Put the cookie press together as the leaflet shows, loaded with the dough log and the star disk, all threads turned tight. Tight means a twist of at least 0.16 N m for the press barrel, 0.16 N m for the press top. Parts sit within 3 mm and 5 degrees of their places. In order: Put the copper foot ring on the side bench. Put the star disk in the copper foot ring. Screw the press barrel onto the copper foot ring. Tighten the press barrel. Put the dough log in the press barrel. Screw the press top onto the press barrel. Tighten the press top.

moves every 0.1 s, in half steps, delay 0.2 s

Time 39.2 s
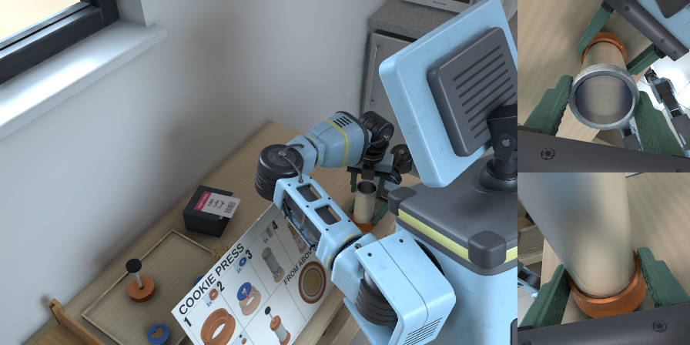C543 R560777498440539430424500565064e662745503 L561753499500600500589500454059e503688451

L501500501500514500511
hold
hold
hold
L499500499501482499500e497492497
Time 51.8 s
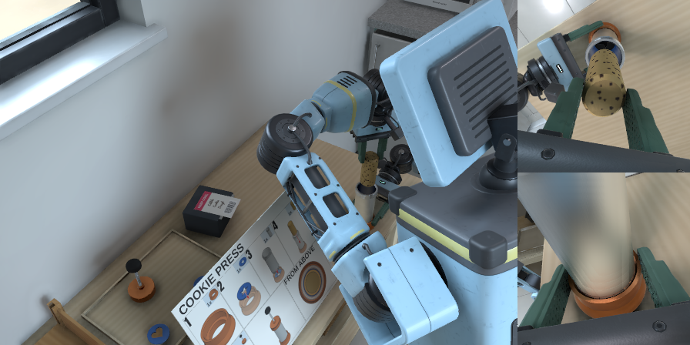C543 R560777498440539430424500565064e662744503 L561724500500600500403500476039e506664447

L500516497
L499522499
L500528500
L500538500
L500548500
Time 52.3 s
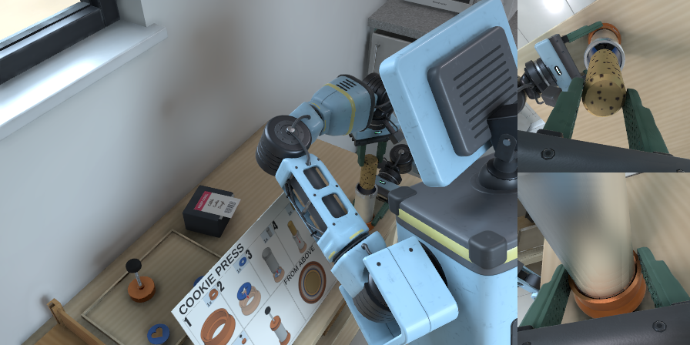C543 R560777498440539430424500565064e662744503 L561728500500600500403500476039e505667447

L499556501
L499560501
L500554500
L500546500
L500530500
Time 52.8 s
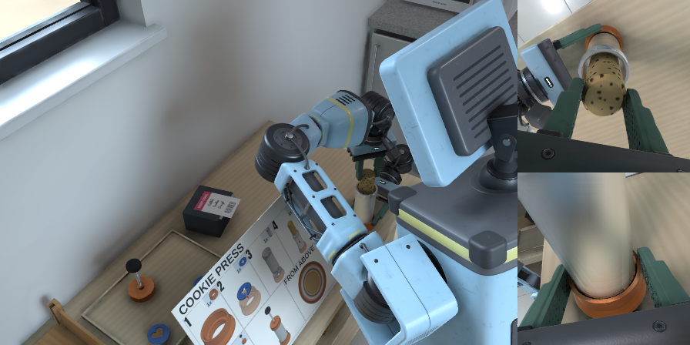C543 R560777498440539430424500565064e662744503 L561742500500600500403500476039e504674449

L500518500e503502503
hold
hold
L500498500
hold
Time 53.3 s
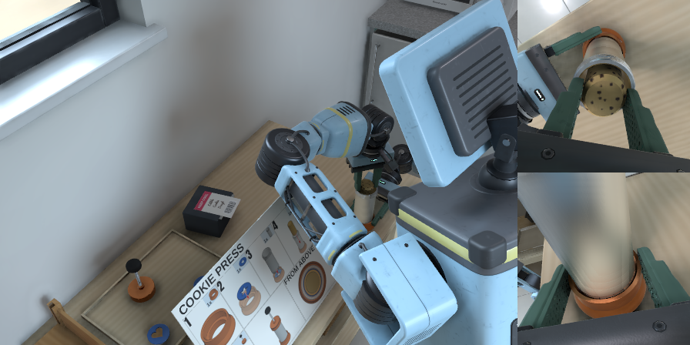C543 R560777498440539430424500565064e662745503 L561749500500600500403500476039e505676450

L500500500500500500517
L500500500
hold
hold
L497496500
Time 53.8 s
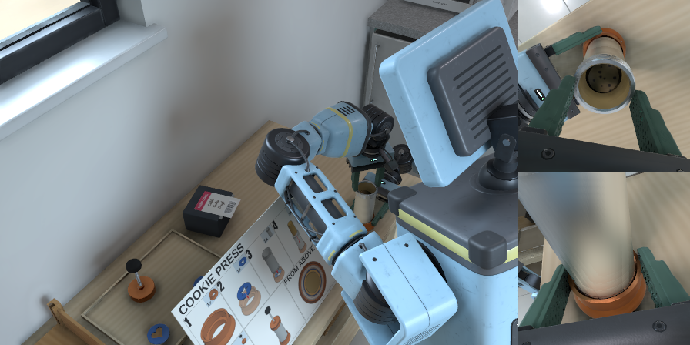C543 R560777498440539430424500565064e662745503 L561749500500600500403500476056e505676450

L483474498500490500500
L460452495500476500500
L423452491500456500500
L395462486499440499500
L382470485499432499500
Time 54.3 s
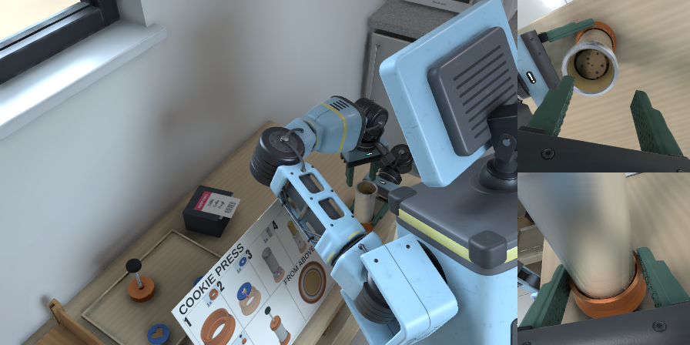C543 R560777498440539430424500565064e662745503 L552741499500600500409500458056e499672445

L379470485500430500500
L379474482500430500500e450480433
L381478477500430500500e453488433
L379482473499430501500e456496433
L379492468499430501500e459502433
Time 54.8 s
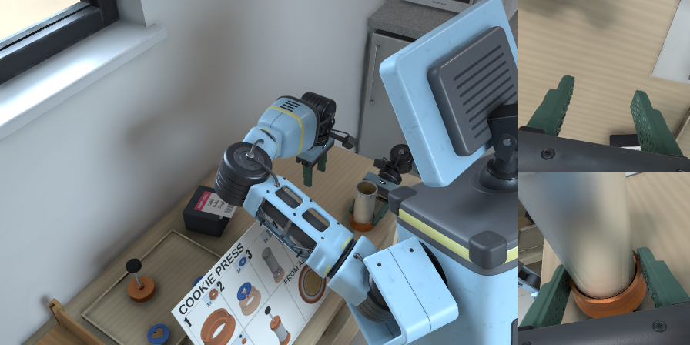C543 R560777498440539430424500565064e662744503 L519733494500600501454501411056e483668426

L382492465500430500500e463500434
L384502459500430500500e467508436
L384504456500430500500e471510434
L386508452500432500500
L388512449500432500500
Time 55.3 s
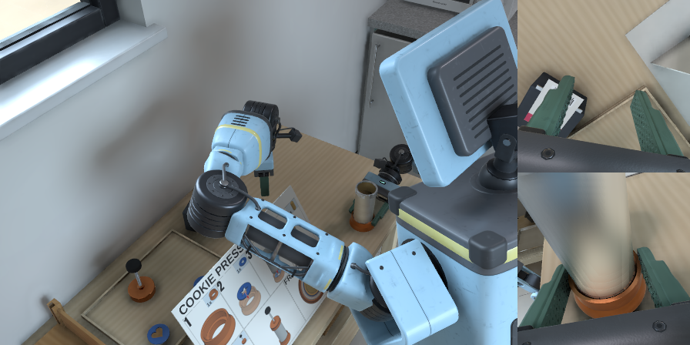C543 R560777498440539430424500565064e662744503 L489732485500600500513500401056e474669411

L390512445500430500500
L391514443499430501500
L394516440499432501500
L395518436500432500500e487514452
L397520435500430500500e492514456
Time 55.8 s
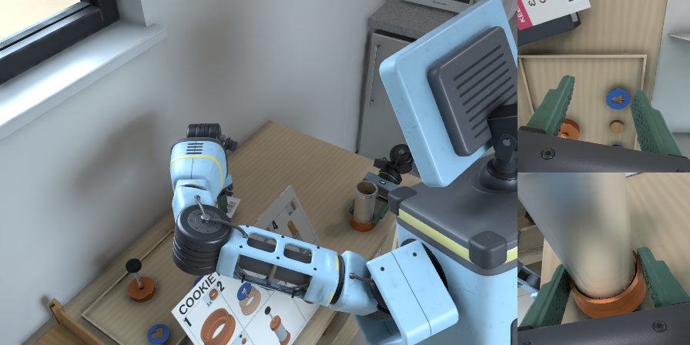C543 R560777498440539430424500565064e662744503 L459735470500600500572500430056e468674395

L397518435500430500500e493516463
L397520435500432500500e495518473
L397518435500432500500e497514483
L399520435500432500500e497520492
L411518443500440500500e497524500
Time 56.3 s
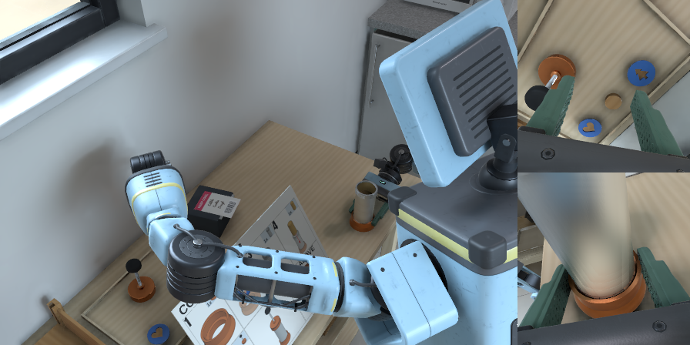C543 R560777498440539430424500565064e662745503 L427741450501600500600499497056e466679383

L428514454499452501500
L458506474499472501500
L487502493
hold
L501500501
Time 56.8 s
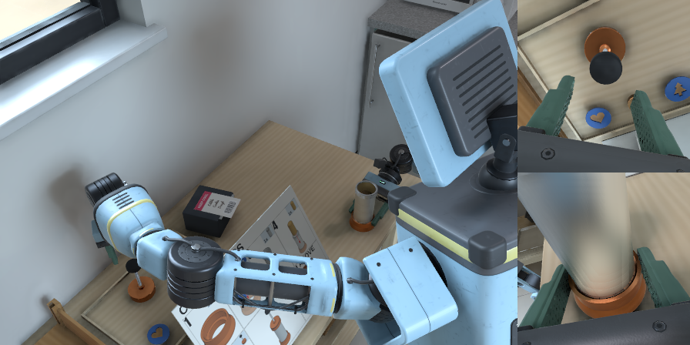C543 R560777498440539430424500565064e662745503 L412744439500600500594500533056e465683384

hold
hold
L499532507
L498562514
L497570511
L497556506
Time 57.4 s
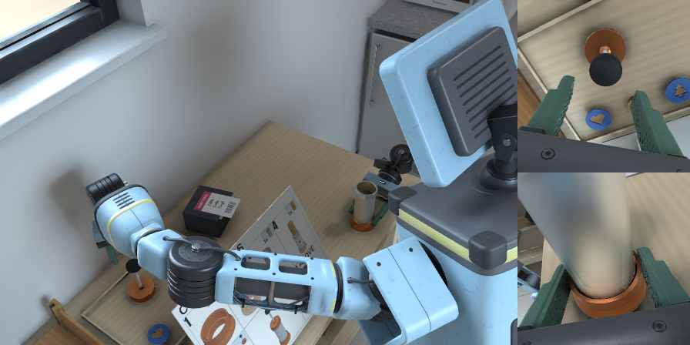C543 R560777498440539430424500565064e662745503 L412749440500600499595500532056e465685387

L499532501
L500510500
hold
hold
L500500500500500500460
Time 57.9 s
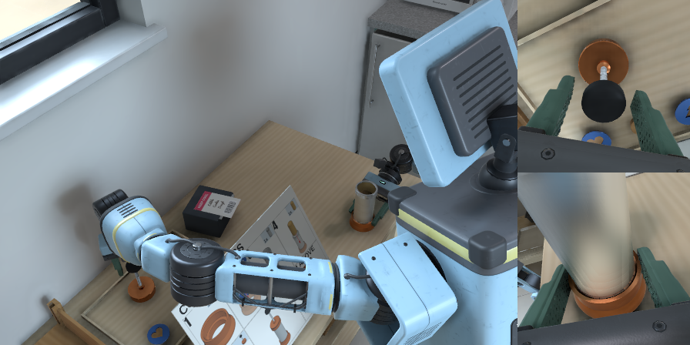C543 R560777498440539430424500565064e662745503 L412759442500600500595500532056e465688388

L500500500500500500460
L500500500500500500460
L500500500500500500460
L500494500
L506468503500502500500
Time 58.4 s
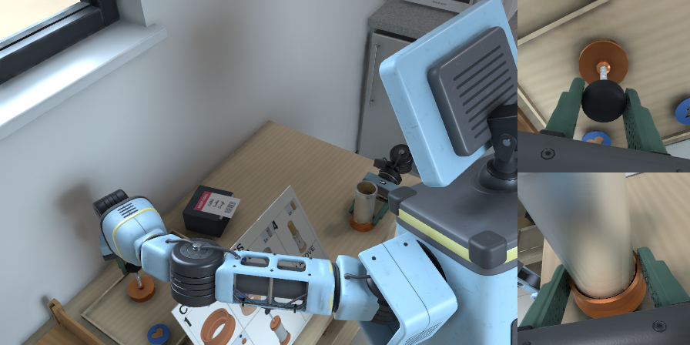C543 R560777498440539430424500565064e662745503 L412759442500600500595500532037e465688388

L517442511500506500500
L547442531501516501500
L576456548500528500500
L591464556500534500500e501476499
L592468560500534500500e504474507
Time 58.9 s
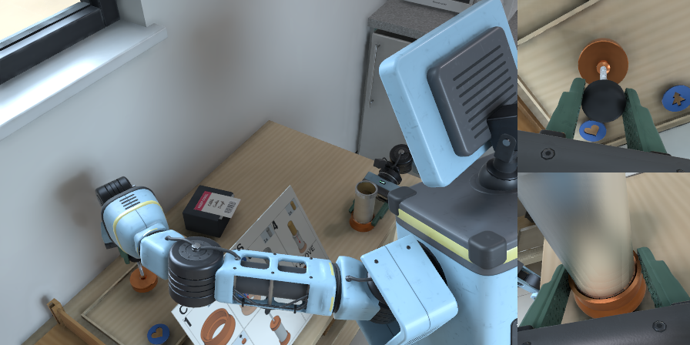C543 R560777498440539430424500565064e662745503 L417749445500600500596500526037e465685385

L592470557500534500500
L593470556499534499500
L593470556500534500500
L593472556501534499500
L595474554501534499500
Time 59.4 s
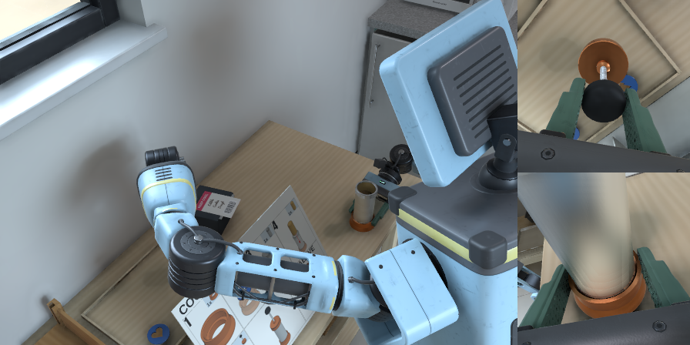C543 R560777498440539430424500565064e662744503 L444740462499600499600501491037e467678389

L596476553500534500500e511474541
L599478550500534500500e515472548
L597478549499532499500
L597480549499532499500
L599482547500532500500
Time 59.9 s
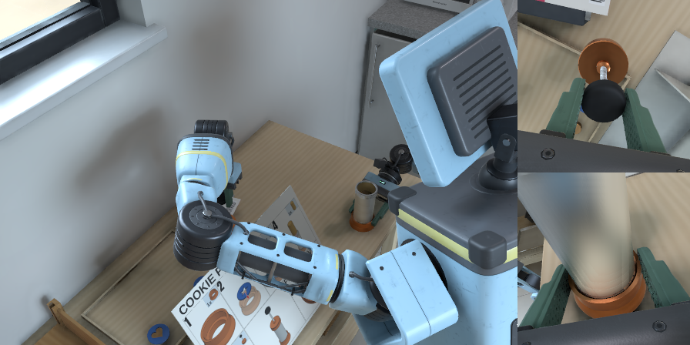C543 R560777498440539430424500565064e662745503 L471733477499600500591501459037e470672401

L600482546500532500500
L600482546500534500500
L600484546500534500500e534480563
L602484544501532499500e541478561
L602484544501530499500
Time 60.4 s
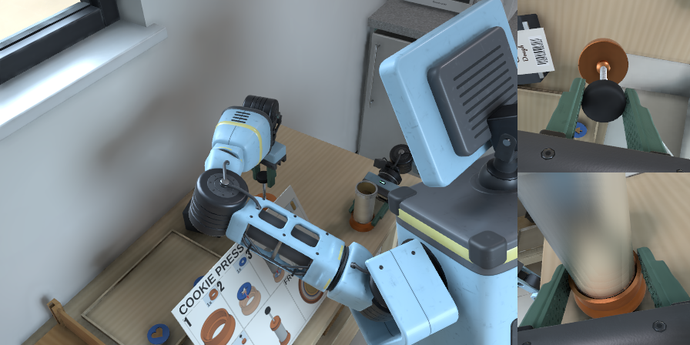C543 R560777498440539430424500565064e662744503 L498728490499600499574500433037e478667418

L602486544500530500500
L603486543500532500500
L601486541500532500500
L601486541500532500500
L600486540500530500500
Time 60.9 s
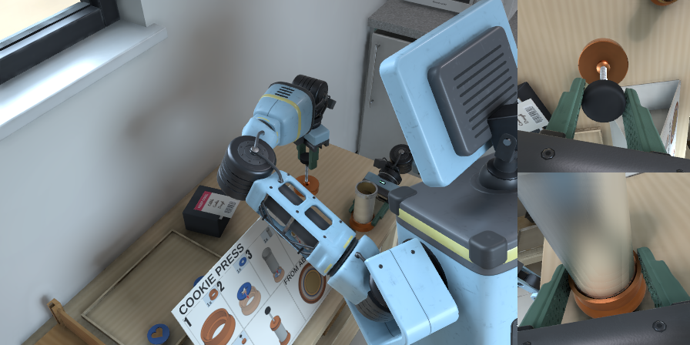C543 R560777498440539430424500565064e662744503 L524725501500600500553500415037e489664432

L591486537503528500500
L573490531503522500500
L541494517500512500500
hold
hold
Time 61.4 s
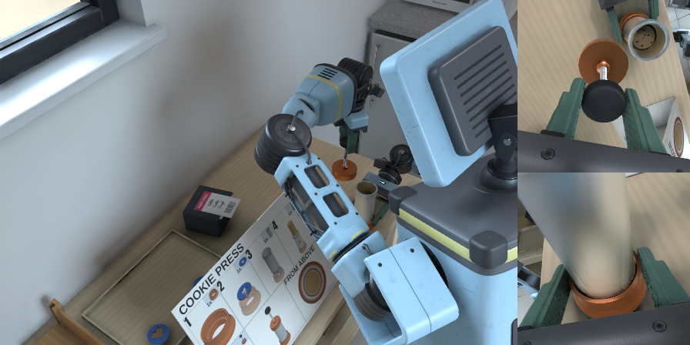C543 R560777498440539430424500565064e662744503 L549721511500600500529500404037e506664447

hold
L518500478
L537500458
L544502451
L540504455e498486493
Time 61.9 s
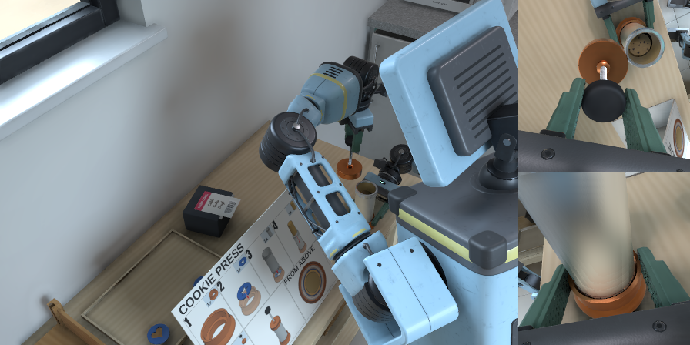C543 R560777498440539430424500565064e662744503 L552721510500600500528500404037e507664447

L529508467e498490496
L518510478e499496499
L508516488e499502501
L503516497e497506503
L500518500e500506503
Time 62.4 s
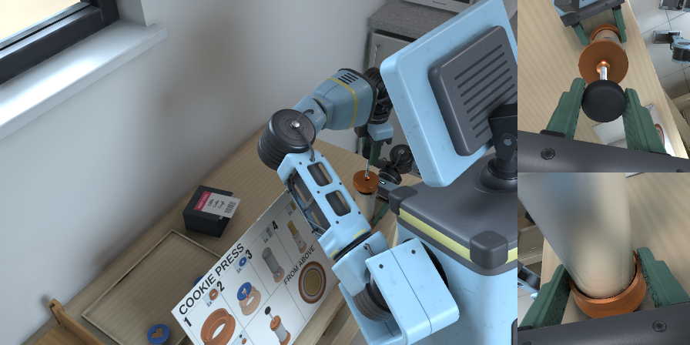C543 R560777498440539430424500565064e662744503 L561723500500600500527500404037e507661446

L499516501
L499512501
L500510500
hold
L500506500
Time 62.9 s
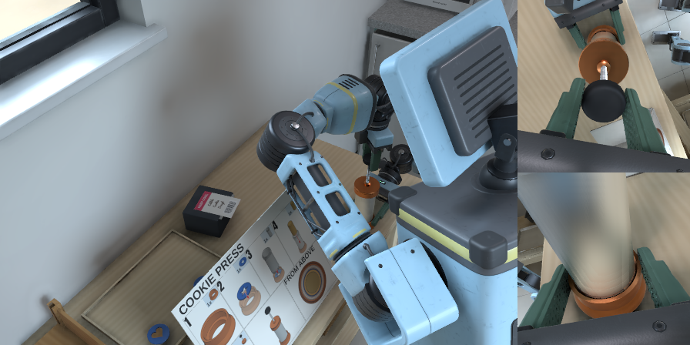C543 R560777498440539430424499565064e662744503 L561727500500600500528500404037e506663446

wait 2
L500506500500548500500
L500506500500596500500
L500506500501614501500
L500506500501616501500
L500506500500614500500
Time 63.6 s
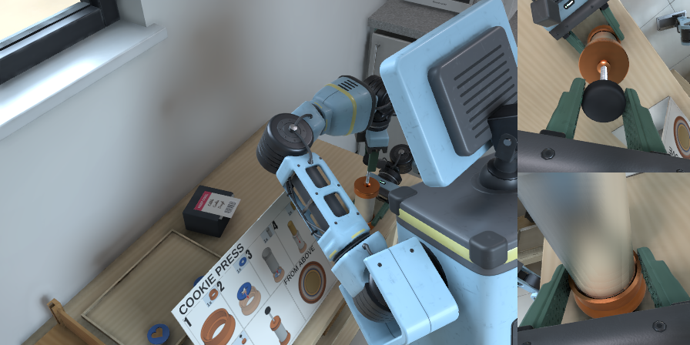C543 R560777498440539430424499565064e662744503 L561728500500600500493500400037e506665447

L500506500500614500500
L500506500500616500500
L500506500500616500500e494518503
L500506500500614500500
L500506500500614500500
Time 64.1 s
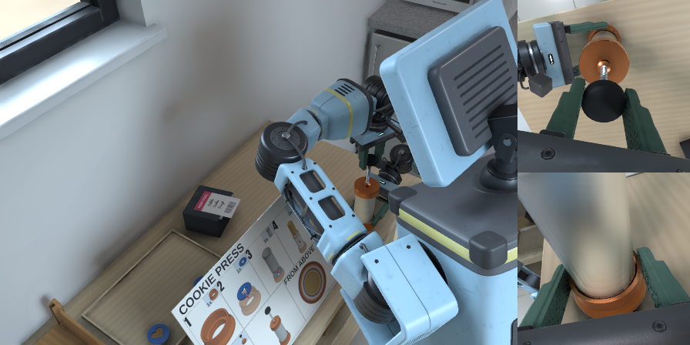C543 R560777498440539430424499565064e662744503 L561728499500600500409500459037e504671448

L500506500500616503500
L500506500500616503500
L499506501500616503500e500512503
L499506501501616501500
L500504500501614501500
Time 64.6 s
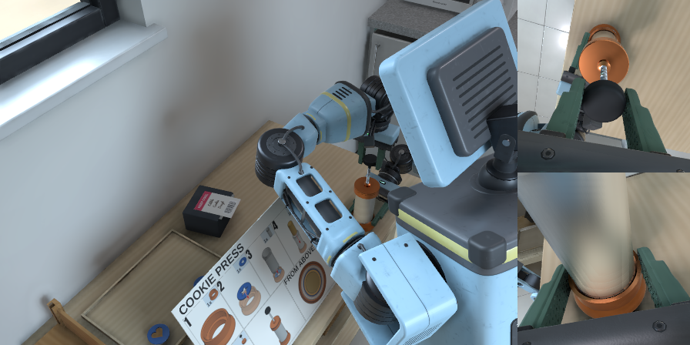C543 R560777498440539430424499565064e662745503 L561728499500600500421500561037e503676449

L500504500500614503500
L501504501501616501500
L501504501501616501500
L500504500501616501500e499508501
L501504501500616500500
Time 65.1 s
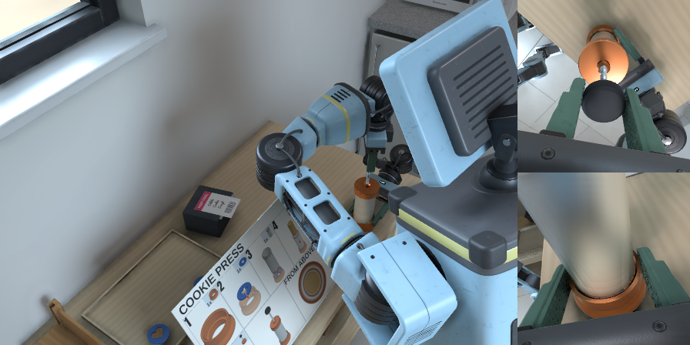C543 R560777498440539430424499565064e662745503 L561728499500600500527500596037e503680450

L500504500500614500500
L500504500500614500500
L500504500500616500500
L500504500500616500500e500506500
L500504500500614503500
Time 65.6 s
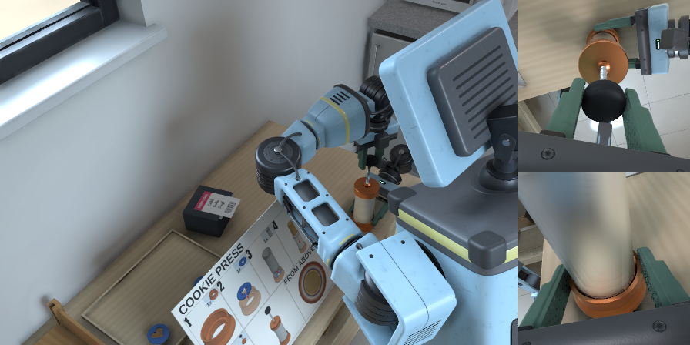C543 R560777498440539430424499565064e662745503 L561728500500600500594500533037e503682450

L500504500500606503500
L500504500499566501500
L500506500500524500511
hold
hold
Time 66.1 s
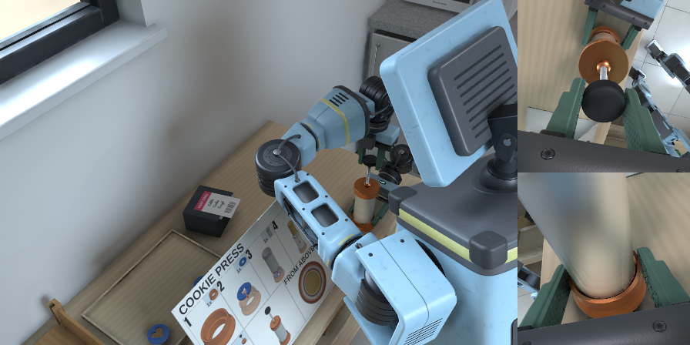C543 R560777498440539430424499565064e662744503 L561728500500600500583500444037e503684450

hold
L500498500500492503500
L500498500500452500500
L500500500500410500500
L497500500500392500500
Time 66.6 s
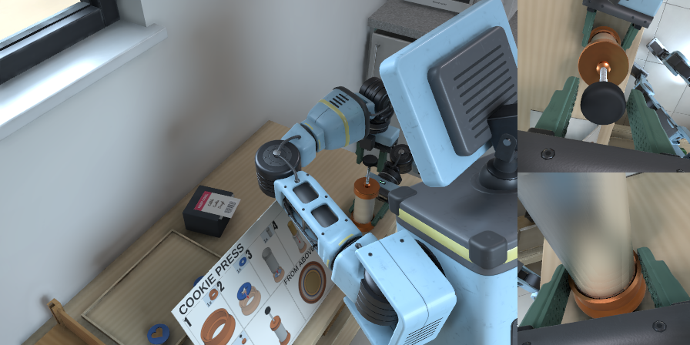C543 R560777498440539430424500565064e662744503 L561729500500600500583500444048e503684451

L500498500501388499500
L500498500501386499500e496488496
L500500500499388499500
L500500500499386499500
L500498500501384499500
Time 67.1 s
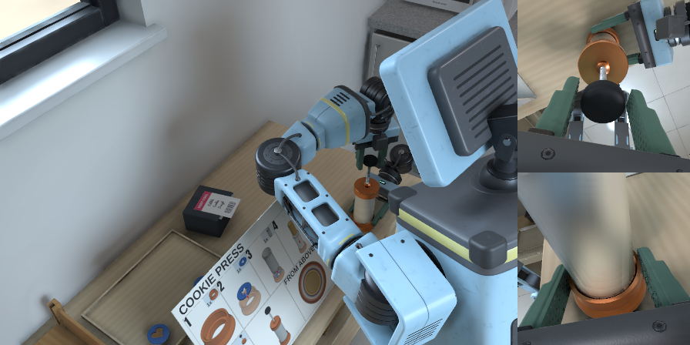C543 R560777498440539430424499565064e662745503 L561729500499600500589500546048e503682450

L500500500501382499500e498484496
L500500500500382500500
L500500500500382500500
L500500500501382499500
L500500500500382497500
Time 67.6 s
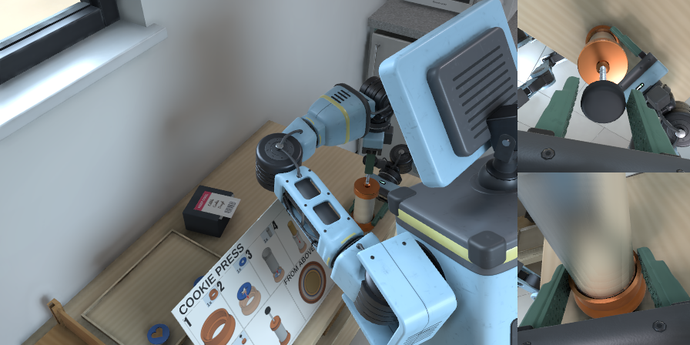C543 R560777498440539430424499565064e662745503 L561728500499600500499500600048e503678450

L500498500500382497500
L500498500500380500500e504476496
L500500500500380500500
L501500499500382500500
L500500500500384500500
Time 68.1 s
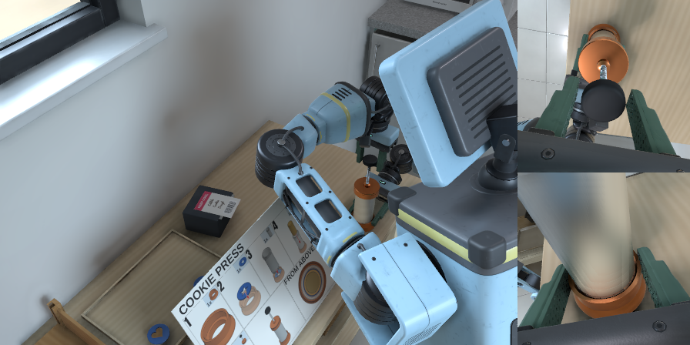C543 R560777498440539430424500565064e662745503 L561728500500600500414500552048e503675449

L500500500501418499500
L500500500501466499500
L499500499500492500500
hold
L500500500500500500460
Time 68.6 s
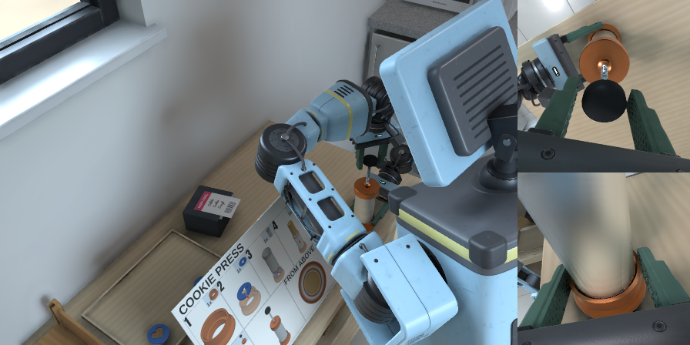C543 R560777498440539430424500565064e662745503 L561728500500600500404500472048e504672448

L500500500500502500460
L500500500500502500460
hold
hold
L500500500500532500500
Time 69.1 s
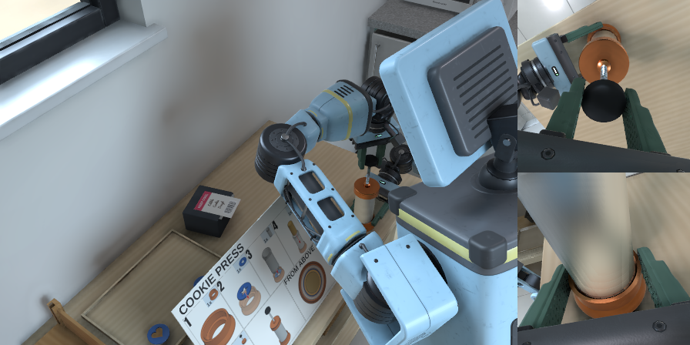C543 R560777498440539430424500565064e662745503 L561728500500600500404500473037e504672448

L500500500500576500500
L500500500499602501500
L500500500499608501500
L500500500500608500500e500508503
L500500500501606501500
